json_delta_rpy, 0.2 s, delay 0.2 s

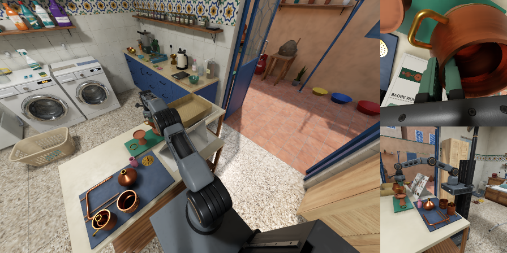R 682 -69 1006, -1 0 -100, 64 -77 -1, 9. Base. Camera 5 118 1613, 55 -42 -72, -61 -80 0

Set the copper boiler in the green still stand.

{"arm": {"position": {"x": -3.6, "y": -4.3, "z": -3.1}, "rotation": {"roll": 0.3, "pitch": 0.2, "yaw": 1.9}, "grip": 0.00}}
